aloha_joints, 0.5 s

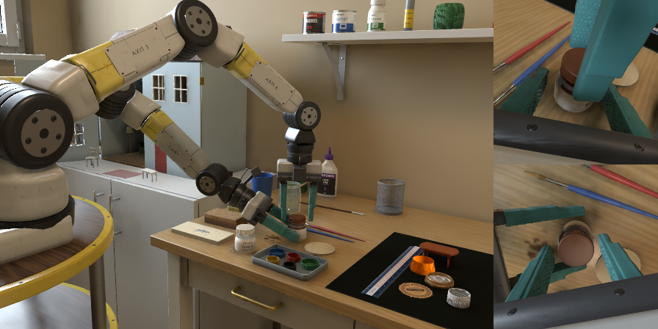R joints -6 60 -35 73 27 52 119, 710 -300 63, 0 0 -100, 53 -85 0, 58. L joints 1 83 36 78 99 14 9, 710 -299 18, 33 -82 -47, -93 -37 0, 70. Camera -264 -864 439, 78 59 -21, 60 -80 2
[0.026, 1.450, 0.627, 1.362, 1.733, 0.244, 0.154, 0.63, -0.097, 1.054, -0.607, 1.271, 0.466, 0.915, 2.071, 0.53]

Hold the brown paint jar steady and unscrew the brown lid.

[0.026, 1.448, 0.626, 1.368, 1.773, 0.242, 0.121, 0.27, -0.101, 1.053, -0.610, 1.276, 0.465, 0.908, 2.072, 0.13]
